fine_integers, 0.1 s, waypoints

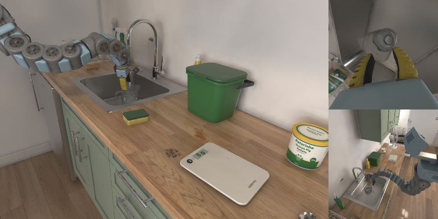R 683 -82 925, 30 26 -92, -68 -61 -40, 51. Base. Camera 102 -1138 1371, 57 69 -45, 79 -62 4
68315,-8204,92526,-25196,11277,-2391,5094,0,0,0

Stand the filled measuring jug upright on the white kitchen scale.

68351,-8215,92508,-25197,11280,-2383,5021,13,-21,2
